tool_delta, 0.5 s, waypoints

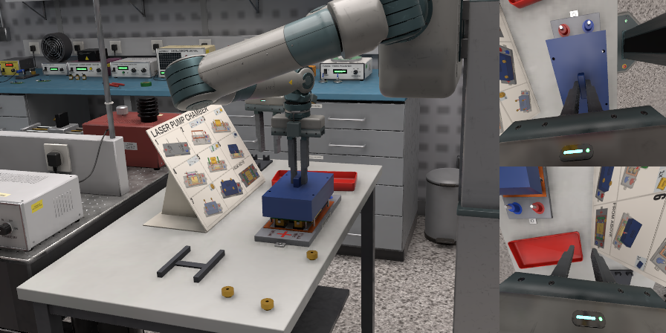R 32 513 1839, 0 100 0, -86 1 51, 42. L 100 517 1547, -1 100 0, 93 1 -36, 16. Base. Camera 633, -2 29 96, 100 5 0

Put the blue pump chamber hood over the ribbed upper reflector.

R500500500 L500500513500500500484 B500500500
